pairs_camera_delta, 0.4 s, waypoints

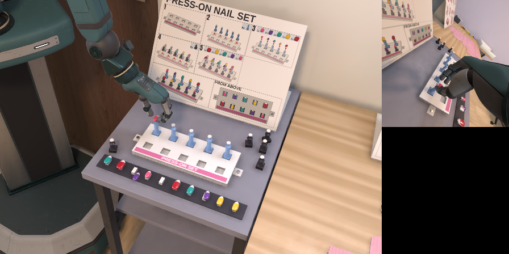R -92 -34 1081, 1 64 77, 90 32 -28, 17, tips 15 31 124, 24 63 125, 6 63 125. Base. Camera 828, 2 -70 -72

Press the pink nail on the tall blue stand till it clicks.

position x=+2 y=-3 z=-3 rotation rx=-1.7 ry=-2.2 rz=-1.4 grip=+1 thumb thumb_x=+0 thumb_y=+0 thumb_z=+0 index index_x=+0 index_y=+0 index_z=+0 middle middle_x=+0 middle_y=+0 middle_z=+0
